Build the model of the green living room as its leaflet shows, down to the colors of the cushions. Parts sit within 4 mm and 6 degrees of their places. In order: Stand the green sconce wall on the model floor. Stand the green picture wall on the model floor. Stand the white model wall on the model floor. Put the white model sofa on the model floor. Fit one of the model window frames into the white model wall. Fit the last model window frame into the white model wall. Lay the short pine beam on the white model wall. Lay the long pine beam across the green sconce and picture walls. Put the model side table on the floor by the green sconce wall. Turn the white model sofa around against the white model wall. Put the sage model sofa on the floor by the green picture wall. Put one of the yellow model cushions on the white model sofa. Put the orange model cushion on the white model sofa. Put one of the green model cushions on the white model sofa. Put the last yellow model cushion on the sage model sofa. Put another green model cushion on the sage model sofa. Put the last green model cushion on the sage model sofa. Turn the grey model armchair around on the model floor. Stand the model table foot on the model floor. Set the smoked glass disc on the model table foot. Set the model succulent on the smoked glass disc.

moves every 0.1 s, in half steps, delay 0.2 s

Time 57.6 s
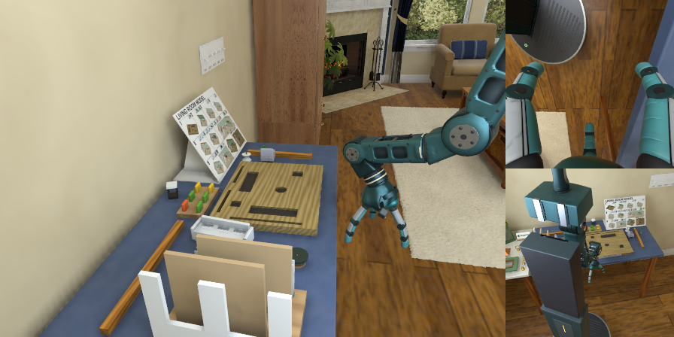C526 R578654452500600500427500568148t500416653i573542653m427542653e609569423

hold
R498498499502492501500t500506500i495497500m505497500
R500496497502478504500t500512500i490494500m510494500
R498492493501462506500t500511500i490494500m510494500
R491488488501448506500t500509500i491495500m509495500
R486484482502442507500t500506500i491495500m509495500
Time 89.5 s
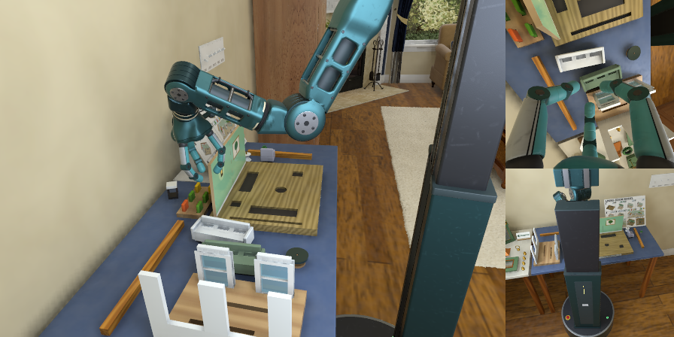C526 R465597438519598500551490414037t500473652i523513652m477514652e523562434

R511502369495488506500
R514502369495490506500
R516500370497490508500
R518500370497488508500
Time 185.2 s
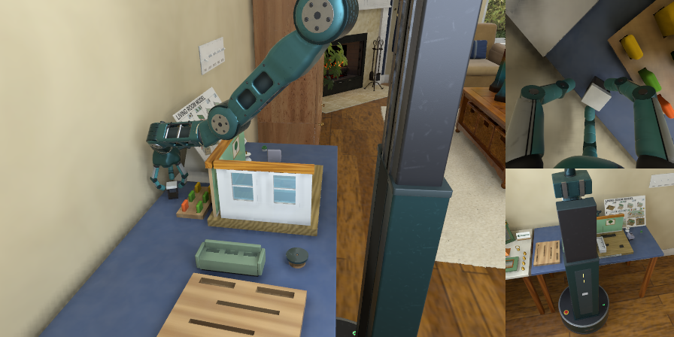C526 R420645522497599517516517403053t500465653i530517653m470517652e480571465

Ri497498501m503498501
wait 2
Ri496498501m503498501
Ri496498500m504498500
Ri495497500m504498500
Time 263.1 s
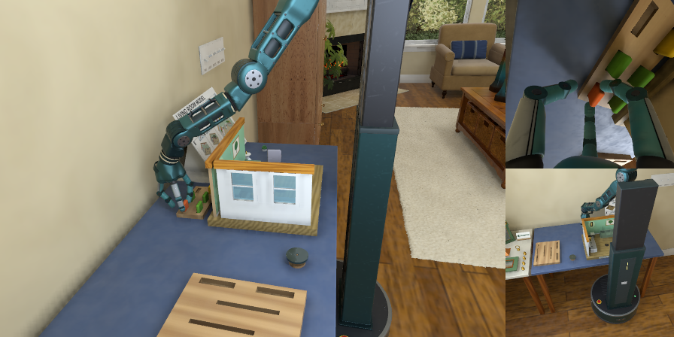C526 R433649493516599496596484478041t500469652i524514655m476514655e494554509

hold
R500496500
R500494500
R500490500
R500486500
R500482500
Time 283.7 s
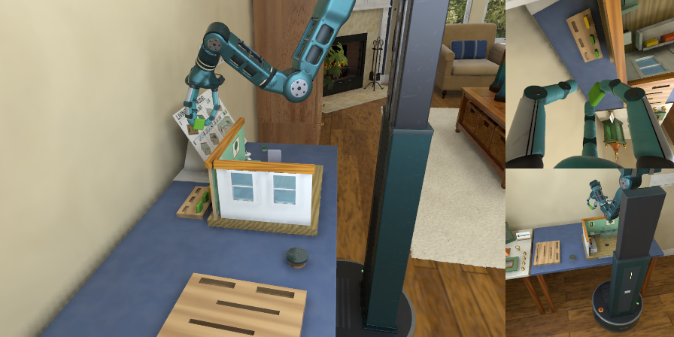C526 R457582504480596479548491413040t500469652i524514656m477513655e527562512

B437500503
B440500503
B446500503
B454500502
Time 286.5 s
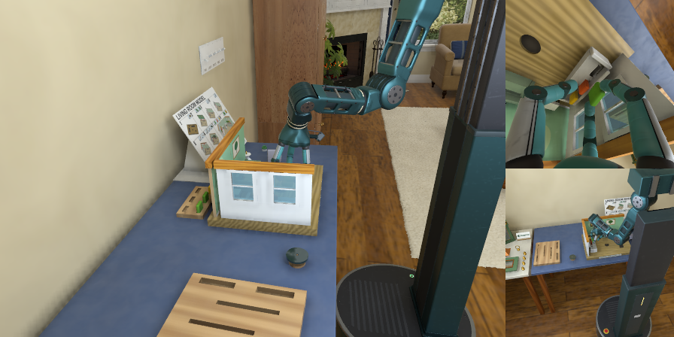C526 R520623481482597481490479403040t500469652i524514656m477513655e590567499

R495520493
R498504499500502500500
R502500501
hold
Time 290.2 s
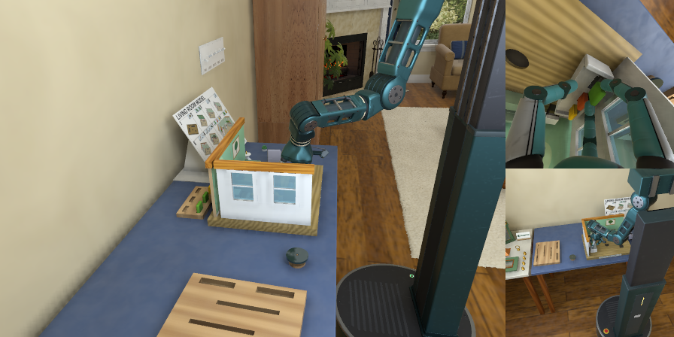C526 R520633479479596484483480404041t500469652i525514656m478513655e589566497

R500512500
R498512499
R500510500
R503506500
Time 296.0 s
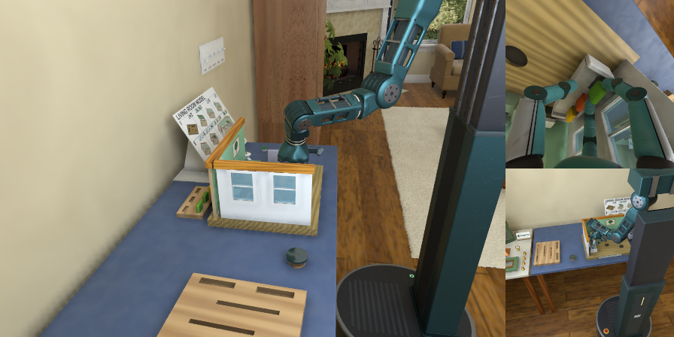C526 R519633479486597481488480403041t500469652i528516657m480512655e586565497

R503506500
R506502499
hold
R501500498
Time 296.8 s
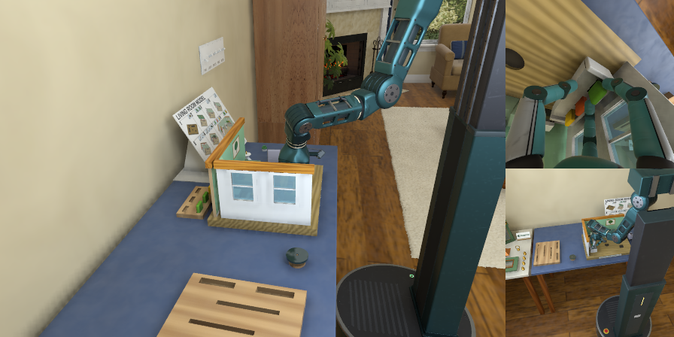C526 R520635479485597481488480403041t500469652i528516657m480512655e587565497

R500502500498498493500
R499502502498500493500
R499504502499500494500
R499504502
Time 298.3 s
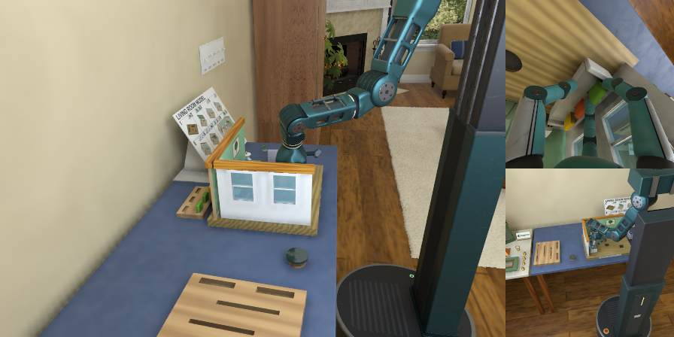C526 R520636479492598479488478403041t500469652i528516657m479512655e583564497

Ri505503501
Ri505503501
Ri503502501
Ri502501501
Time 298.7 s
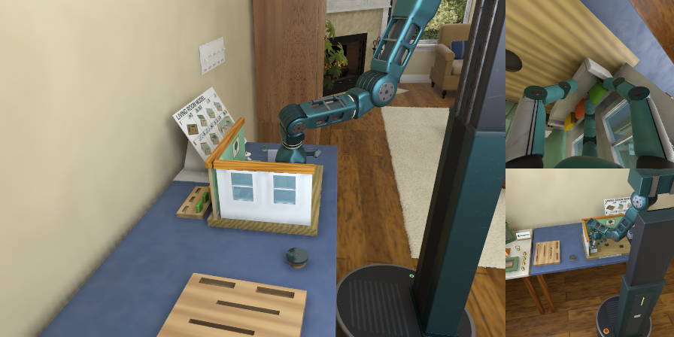C526 R519636479492598479488479403043t500469652i530517656m480512655e583564497

Ri500500501
Ri498499501
Ri497498501
Rm499500500
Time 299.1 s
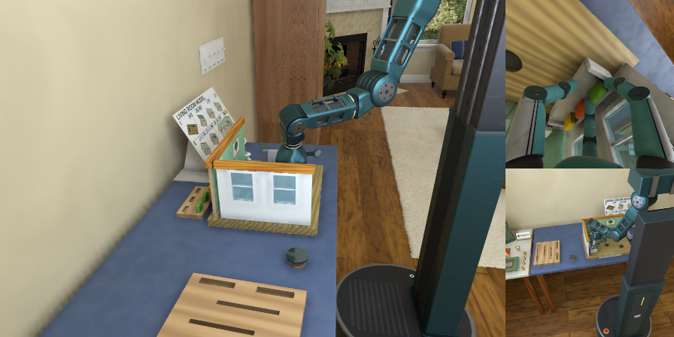C526 R520636479492598479488479403043t500469652i530517656m480512655e583564496

hold
R499502502
R499488504i499500499
R501474506i501501499
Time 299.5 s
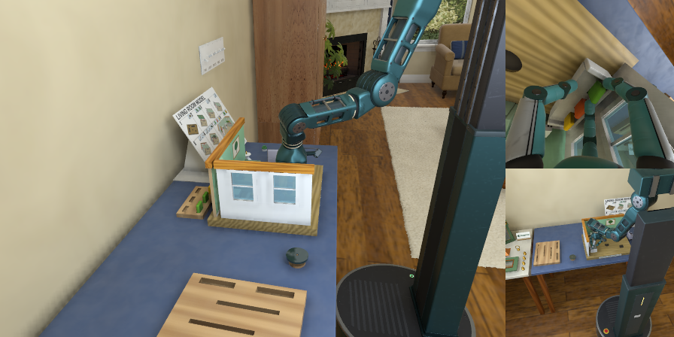C526 R520636479492597479488478403042t500469652i529517657m479512656e583564497

R502464507i503502499m501499499
R503466510
R502480507i501501499m500500499
Ri503501499m497502499
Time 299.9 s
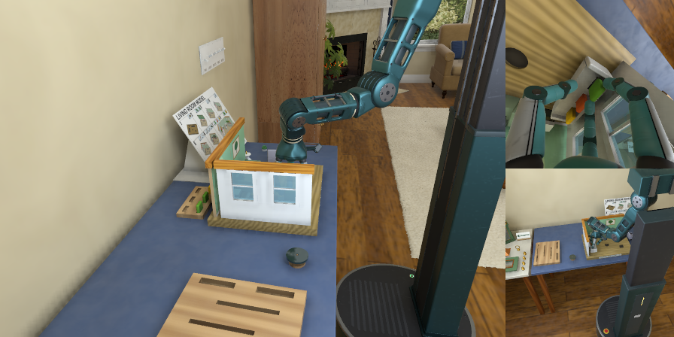C526 R520631480492598480488479403043t500469652i529517657m479512655e584564497

Ri503502499
Ri503502499m497502499
hold
R495500503500502500500i501501499m499500499
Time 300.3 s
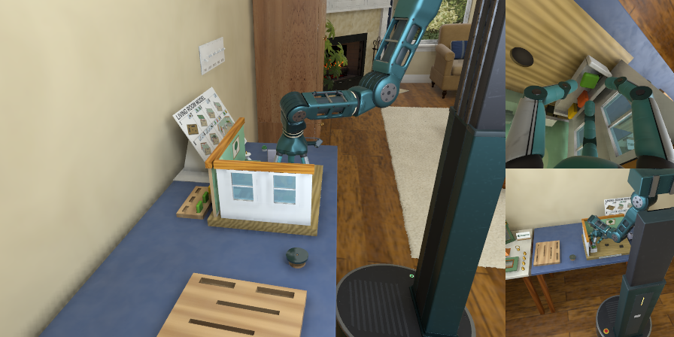C526 R520628481492598480488479403047t500469652i533519655m477513654e585565498

R483502512500508500500i500500499
R473508522500514500500
R467514525500518500500i499499499
R470518522500518500500i499499499
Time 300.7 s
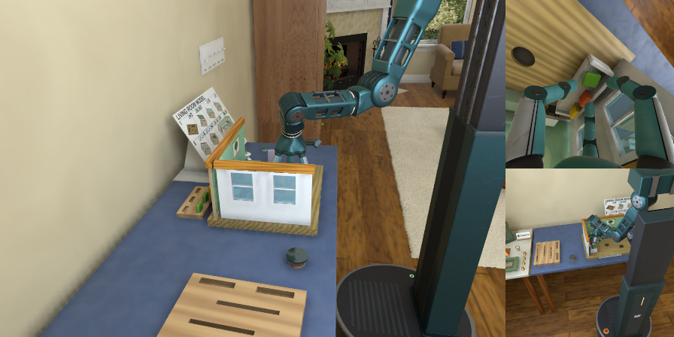C526 R518629483491598480484479404048t500469652i534519654m477514653e582563498

R483522509i499499499
R494522501
R501518498
R500514500
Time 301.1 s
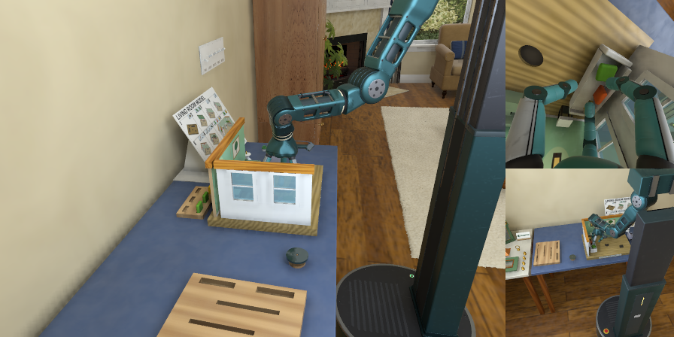C526 R512633486489598481475479406047t500469652i532519653m476514653e577561498

R500510500
R499506502
R496502502
R495500503
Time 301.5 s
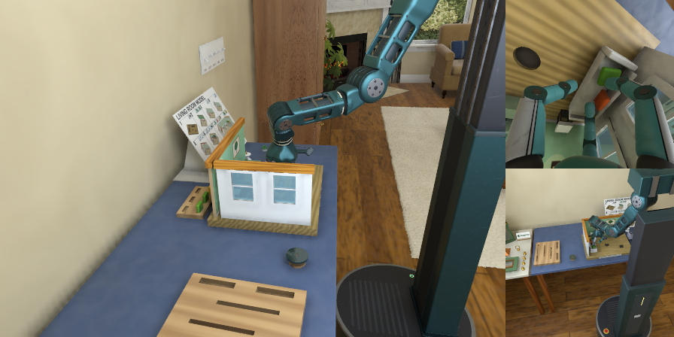C526 R513636486489598481475479406047t500469652i532518653m476514653e576561498

R493500505i499500499
R492500504
R492500504
R495500503
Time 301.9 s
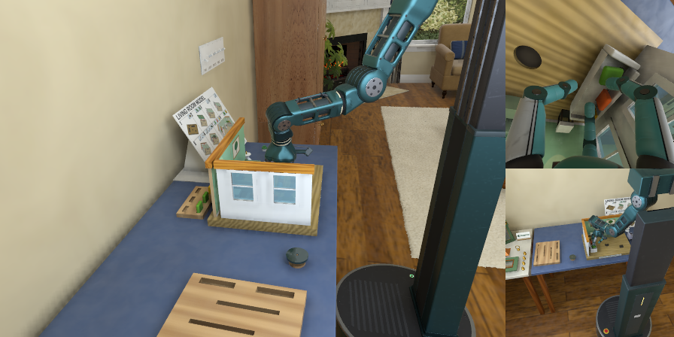C526 R512636487489598481475479406047t500469652i532518653m476514653e575560498

hold
R500496500
R500490500i501500501
R500484503
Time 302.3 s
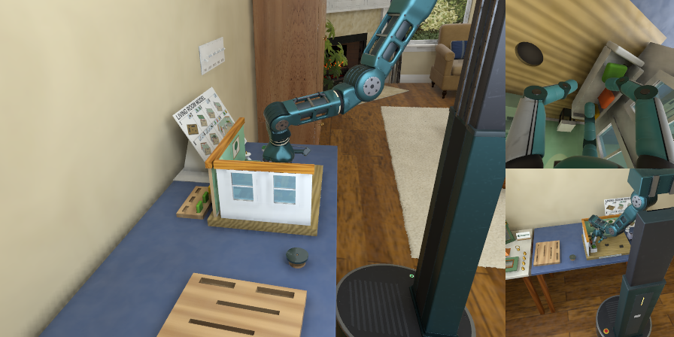C526 R510636487489598481475479406046t500469652i531518652m476514653e574560498

R501474506
R502472507
hold
hold
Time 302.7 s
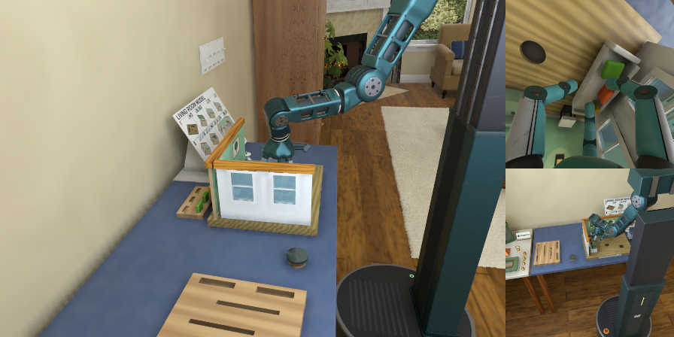C526 R510631488489598481475479406047t500469652i532519653m476514653e576561499

hold
R498498499
R502504497
R510518490
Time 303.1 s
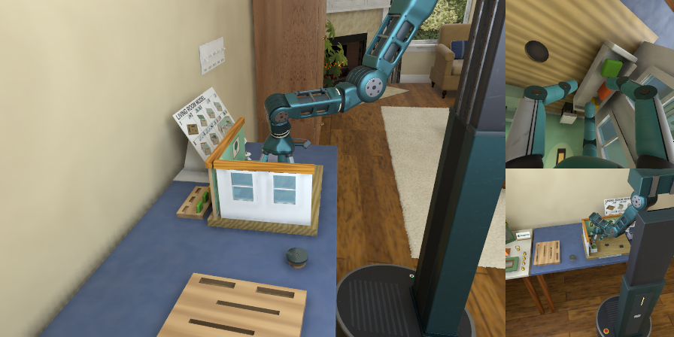C526 R511631488489598481475479406047t500469652i532519653m476514653e576561499

R513526487
R507524491
R504520495
R501514498
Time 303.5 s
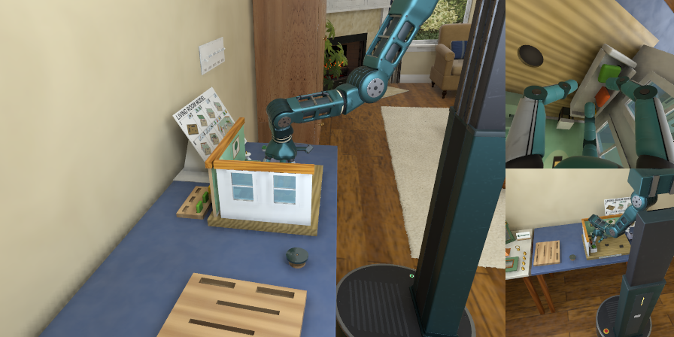C526 R512635486489598481475479406047t500469652i532519653m476514653e576561498

R500508500
hold
hold
R499504502
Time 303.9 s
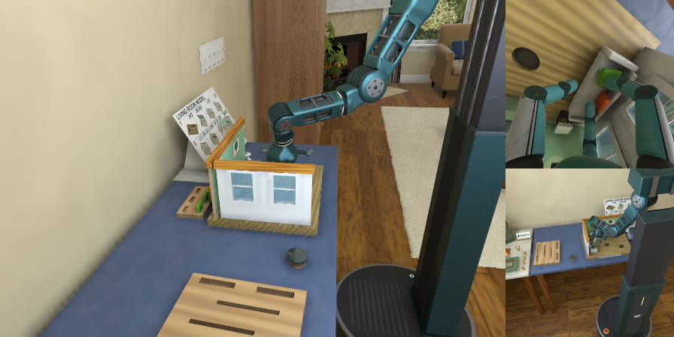C526 R513636486489597481475478406047t500469652i532518652m476514653e576561498

R496504502
R493504505
R491502505
R491504505502502501500
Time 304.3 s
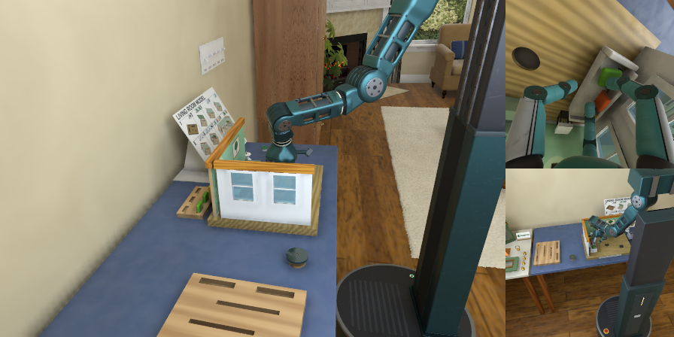C526 R512636486489597480475478406048t500469652i533519653m476514653e575560498

R491504505
R493502505i498499500
R495500503i498499500
R499494502
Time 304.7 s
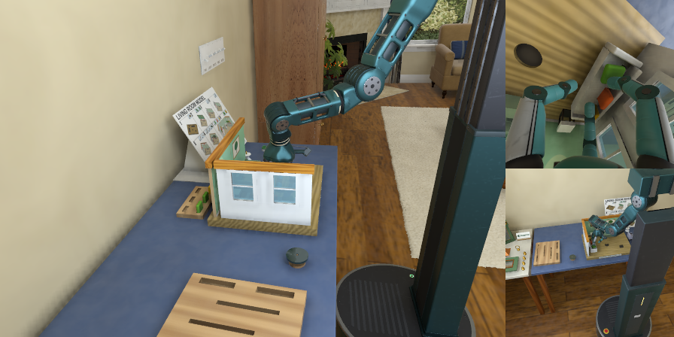C526 R510636487489597481474478406049t500469652i534520653m476514653e574560498

R500486503
R503476505
R505472509
R502482507
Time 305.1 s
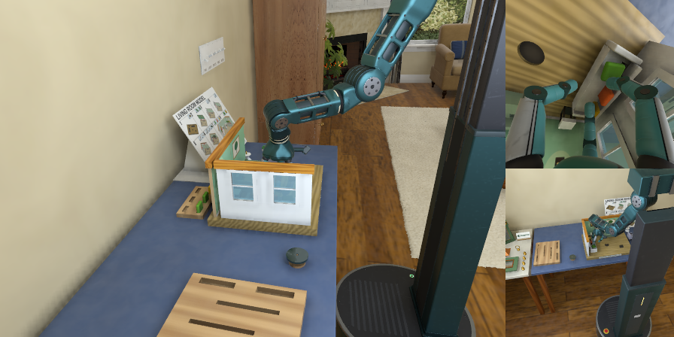C526 R510634488489598481474479406047t500469652i533519653m476514653e574560498

R500494503
hold
hold
R502500501488494499500t500499500i495497500m496502500
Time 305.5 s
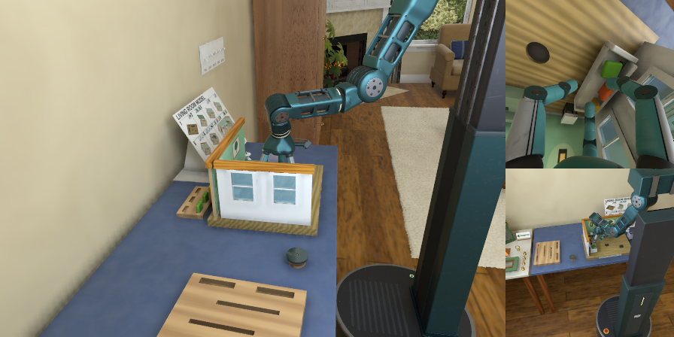C526 R511631489489598481474479406047t500469652i533519653m476514653e576561499

R506502505474486497500
R514508508461478498500
R521514512453474499500
R525520510452474500500
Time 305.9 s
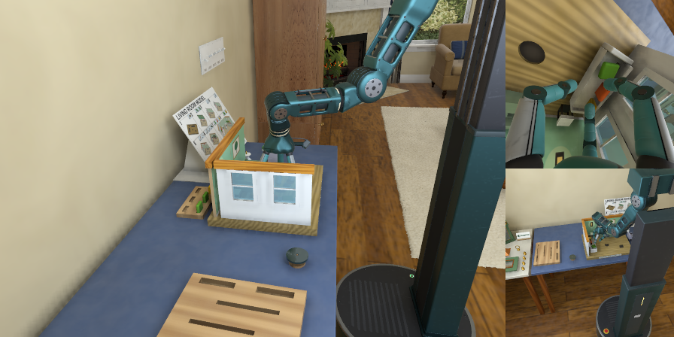C526 R512632489493593463483463409047t500468652i528516653m473516653e578562503

R525524507455474503500
R516522502462480506500
R510516500473488505500
R506508499486494502500
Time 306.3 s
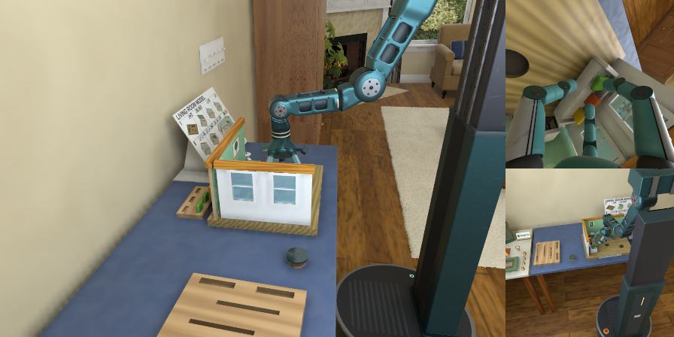C526 R517636490501575434500434425047t500468652i528516653m473516653e580563511

hold
hold
R499512494
R499522489502500501500
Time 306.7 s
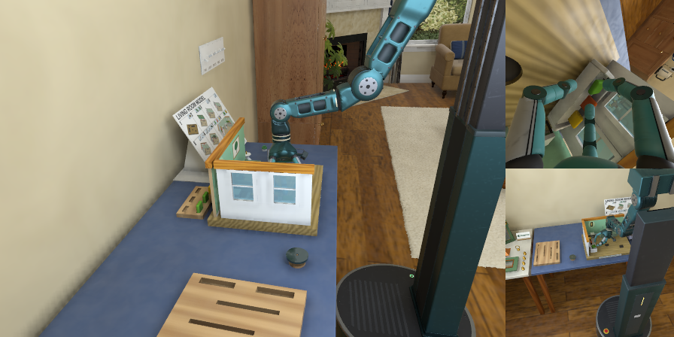C526 R518637489503571429502429429047t500468652i528516653m473516653e580563512

R499520489
R497516490
R497510490
R499504492
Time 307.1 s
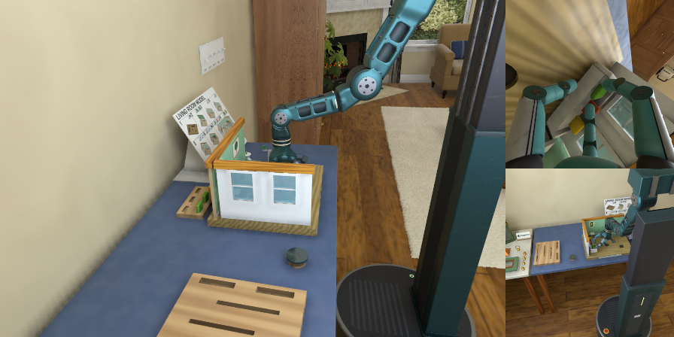C526 R518640487502571430503430429047t500468652i528516653m473516653e578563511

R498502493
R497502495
hold
R498502499
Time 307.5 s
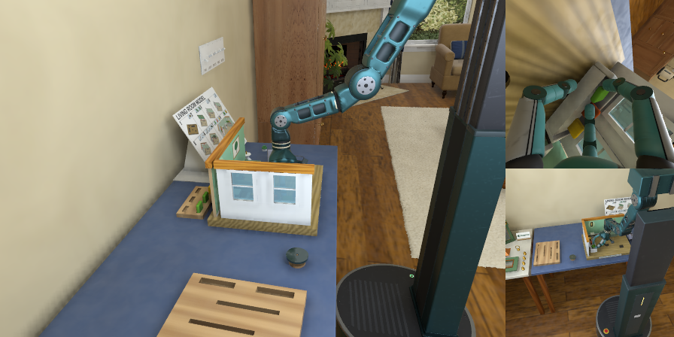C526 R517642486502571430503430429047t500468652i528516653m473516653e577562511

hold
hold
R502500501500496500500
R504500501500492500500
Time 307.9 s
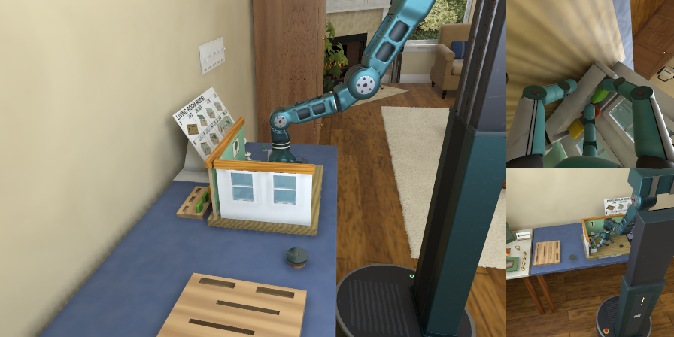C526 R517642485502571430503430429047t500468652i528516653m473516653e577562511

R503500500500494500500
hold
hold
hold
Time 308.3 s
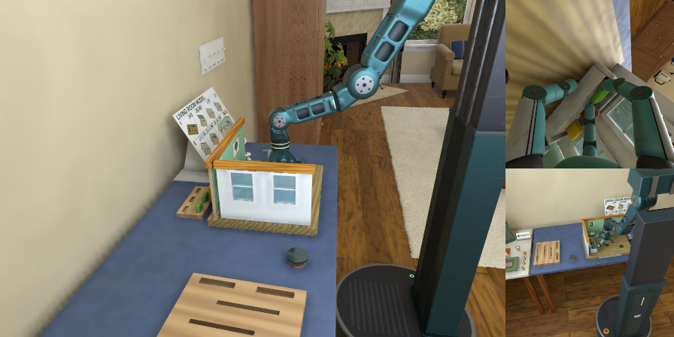C526 R517642486505571430505430429047t500468652i527516653m473516653e576561511

Ri502501500m503498501
Ri497498501
hold
Rm503498501
hold
Rm503498501
Rm504497500
Ri498499500
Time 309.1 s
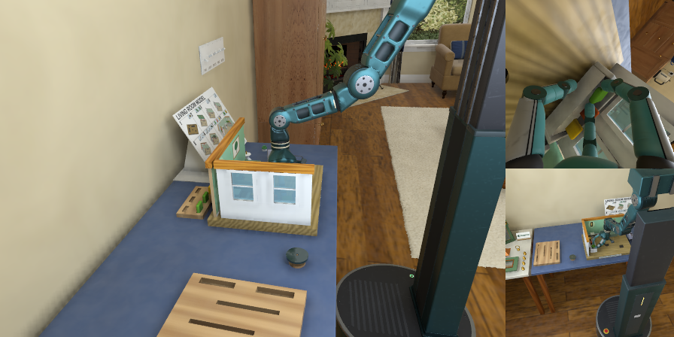C526 R518641486505571430506430429044t500468652i525514654m474515655e576561511

hold
hold
R503500500i498499500
R503494500
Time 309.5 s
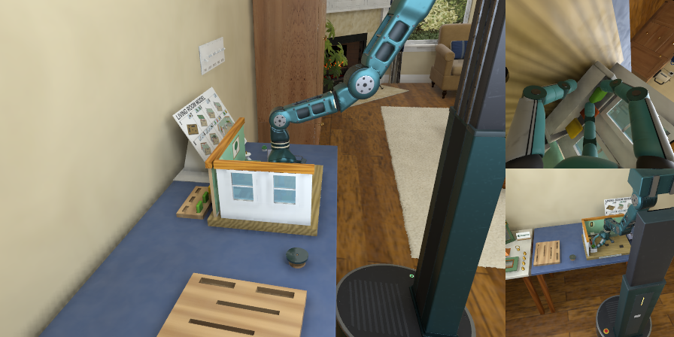C526 R517641486504571430506430429043t500468652i524514654m475514655e576562511

R501486498m503498499
R498478499i497499500
R500476500
R502480501
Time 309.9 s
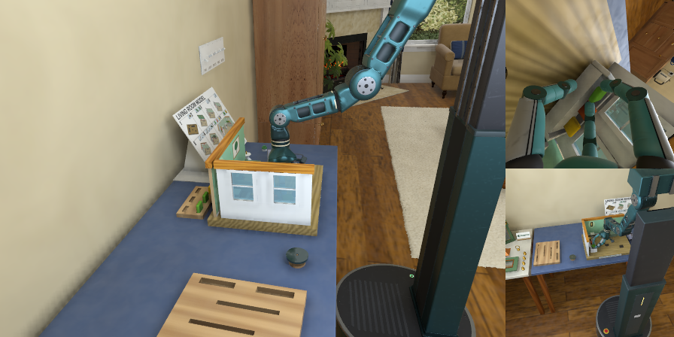C526 R518639485505571430505430429042t500468652i524514654m476514655e577562511

R500488500
hold
hold
R500500500
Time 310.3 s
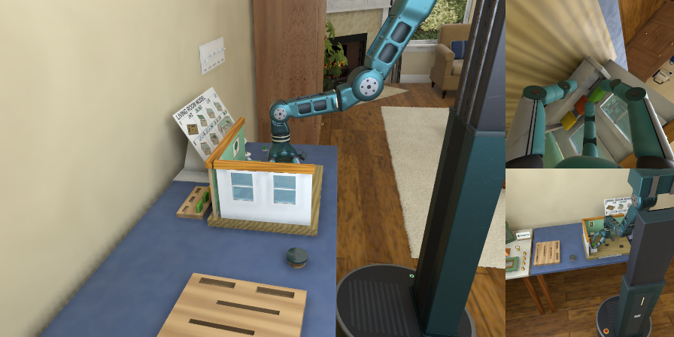C526 R518636486505571430505430429042t500468652i524514655m476514655e579563510

R500498500498500499500
R502492501496508492500
R503486502495520483500
R509482502493532474500
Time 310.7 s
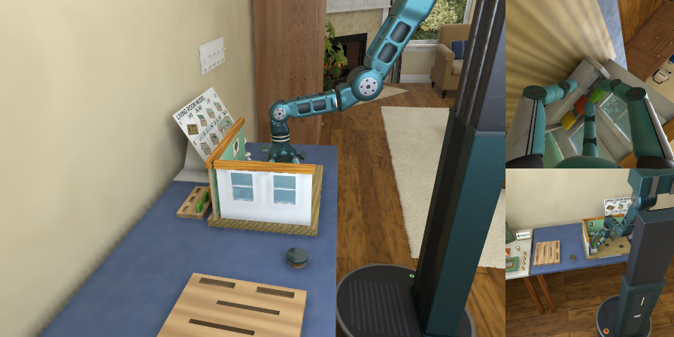C526 R518635486505570429502429430042t500468652i524514655m476514655e578563511

R510478503490542467500
R512480501490546464500
R512484501488546463500
R510488500488548463500
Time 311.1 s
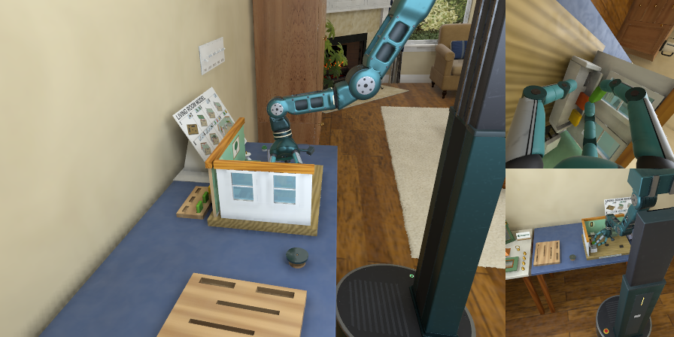C526 R519631486500566425471428437041t500468652i524514655m476514655e578562512

R508490499490548464500
R507494498488548463500
R505494497488548463500
R505496497488546463500
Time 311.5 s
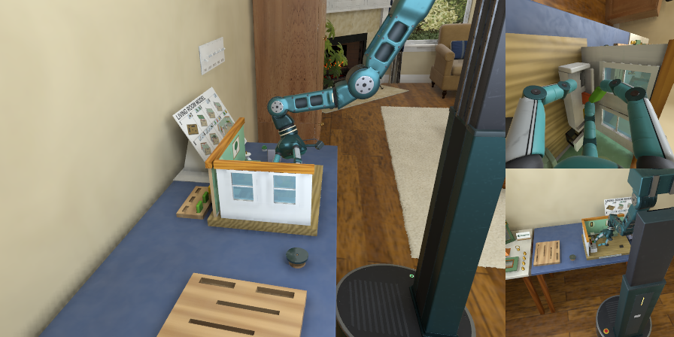C526 R521628486487561422428440465042t500468652i524514655m476514655e578562515

R504498495488546463500
R504498495488548463500
R504498495488548463500
R504498495487546462500
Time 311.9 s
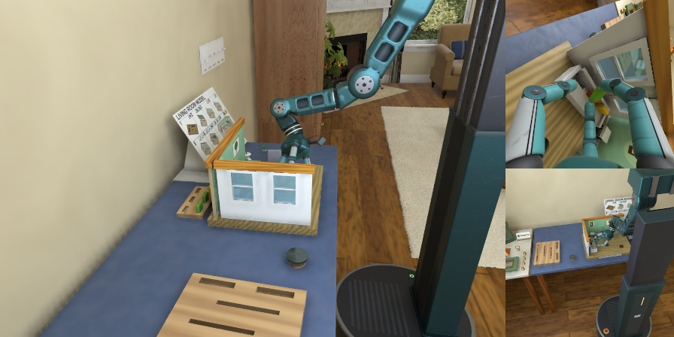C526 R522627485477559423409459496042t500468652i524514655m476514655e579563516

R504498495488544460500
R505498494488544460500
R503496492487542459500
R505496494488542457500
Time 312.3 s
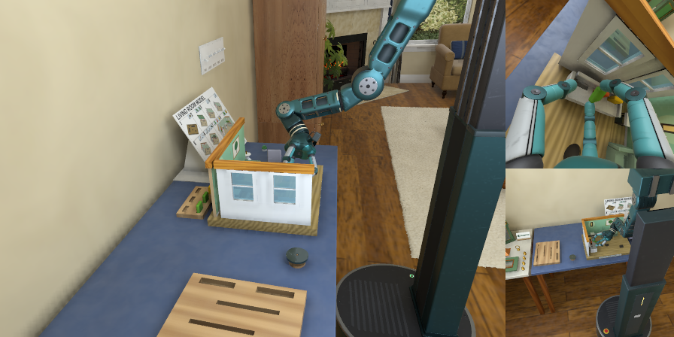C526 R522627484468561428406488531042t500468652i524514655m476514655e583564517

R504496495489542456500
R504496495487540455500
R505496494486540456500
R503496492486540456500
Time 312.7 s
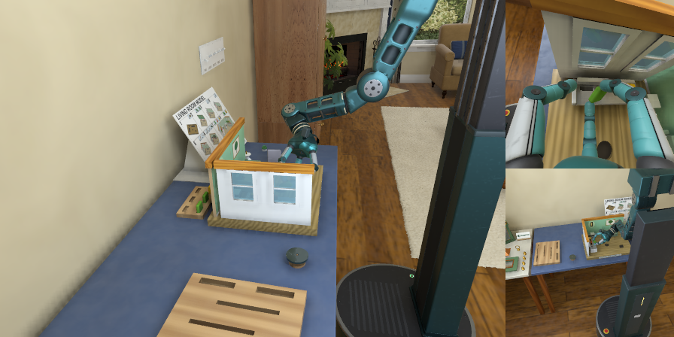C526 R523626482467566432423522559042t500468652i524514655m476514655e587566516

R500496490485538455500
R494500488485538455500
R491504485485538455500
R488508480486538456500
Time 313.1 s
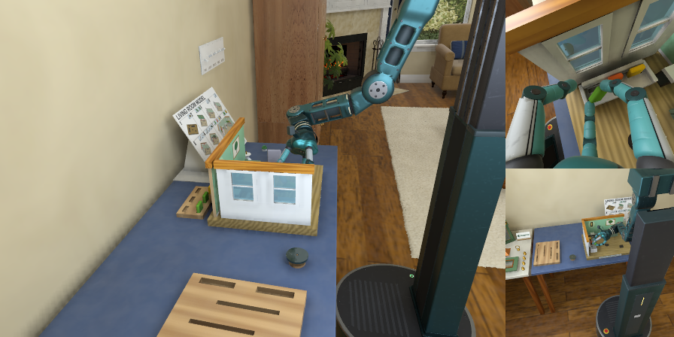C526 R523625481471570434456551574042t500468652i524514655m476514655e590567516

R486512479487536459500
R489512481489528469500
R493510487492520478500
R497508495496512489500
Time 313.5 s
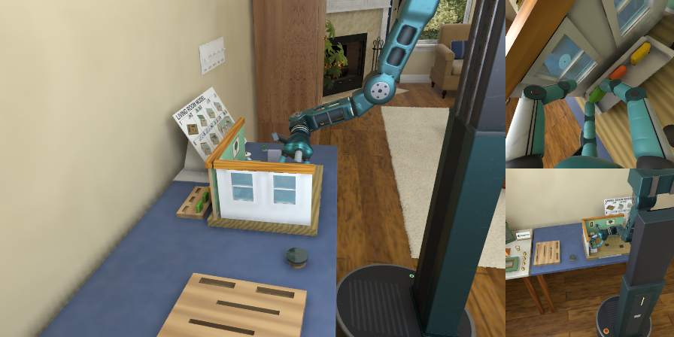C526 R520628476476572434499567574042t500468652i524514655m476514655e591567514

R498502499
hold
hold
R500504500499500502500
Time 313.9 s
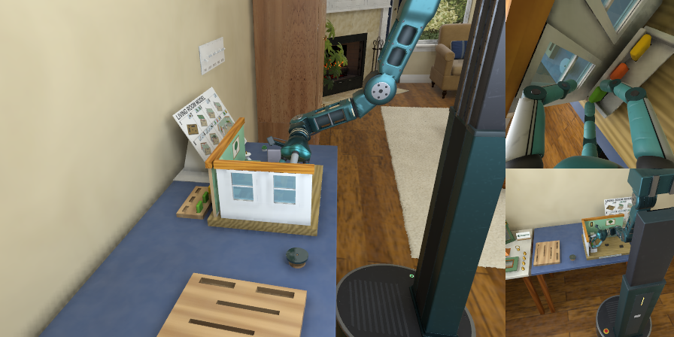C526 R520629475476572434507569572042t500468652i524514655m476514655e591567514

R500506500498502503500
R500508500
R503508500
R500510500
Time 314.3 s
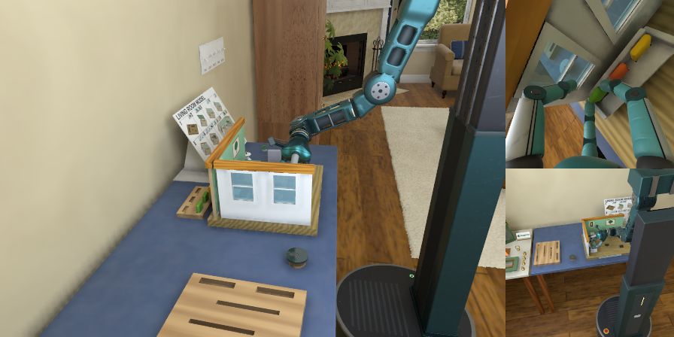C526 R520629475475570434506570572042t500468652i524514655m476514655e591567514

R500510500
R503506500498500499500
R504504498
R500502500500500497500
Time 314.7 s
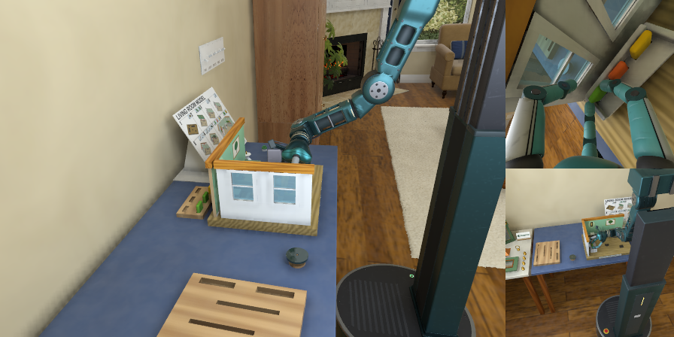C526 R520632475475570434506570571042t500468652i524514655m476514655e590567514

R500502500499500494500
R499504502499500494500
R497504500498500496500
R497502500500500497500
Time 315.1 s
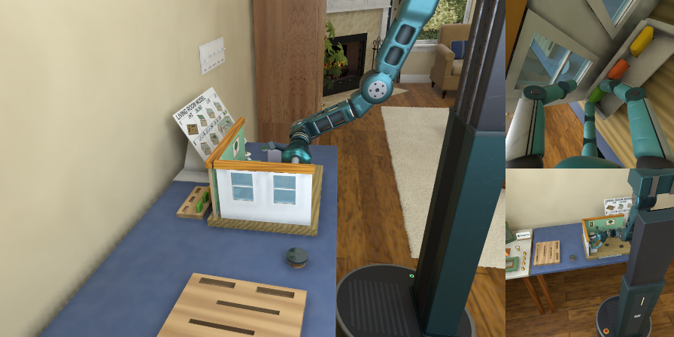C526 R520632475477571433509570571042t500468652i524514655m476514655e588566515

hold
hold
hold
Ri499499500m501499500
